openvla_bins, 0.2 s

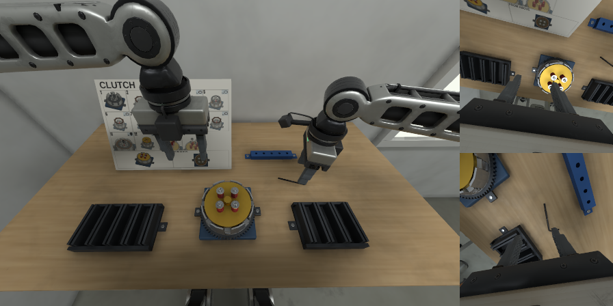R 202 46 424, 0 68 74, 29 -70 65, 60. L -93 2 332, 0 68 73, 100 0 0, 60. Base. Head 0 47. Camera 1305, 0 -68 -73

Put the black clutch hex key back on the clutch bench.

128 126 106 128 128 128 140 128 128 128 128 128 128 140 128 128 128 128 128
